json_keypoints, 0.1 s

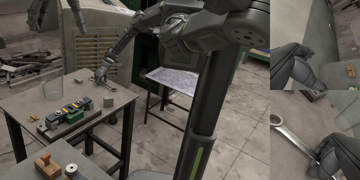R 463 -360 771, 0 0 -100, 50 86 1, 7, tips 14 25 89, 15 52 90, 5 36 61, -8 34 54, -18 33 49. L 332 424 1380, 0 0 -100, -100 0 0, 81, tips 13 10 103, 18 -89 104, 3 -90 105, -11 -90 102, -24 -88 86. Base. Camera 107 901 1548, 10 -85 -52, -98 -16 8
{"right": {"points": [462.1, -360.6, 890.8, 455.9, -371.6, 770.7, 469.4, -348.6, 770.8], "thumb": [14.2, 24.9, 89.1], "index": [15.1, 52.1, 89.8], "middle": [5.2, 36.3, 60.9], "ring": [-8.4, 33.7, 54.4], "little": [-18.2, 33.1, 49.0]}, "left": {"points": [332.6, 424.1, 1500.4, 282.0, 423.9, 1380.5, 382.6, 423.8, 1380.3], "thumb": [12.6, 10.4, 103.3], "index": [17.7, -89.1, 104.2], "middle": [3.4, -89.6, 105.2], "ring": [-10.5, -90.1, 102.1], "little": [-23.6, -87.9, 85.7]}, "base": [0.0, 0.0, 0.000]}

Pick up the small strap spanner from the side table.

{"right": {"points": [462.4, -360.9, 891.2, 457.8, -369.1, 771.2, 467.9, -351.8, 771.3], "thumb": [17.1, 45.8, 78.6], "index": [19.1, 32.7, 78.3], "middle": [5.1, 36.3, 58.2], "ring": [-8.4, 33.8, 52.0], "little": [-17.6, 33.1, 48.0]}, "left": {"points": [333.3, 423.5, 1500.5, 282.8, 423.3, 1380.6, 383.4, 423.3, 1380.4]}, "base": [0.0, -0.2, 0.000]}
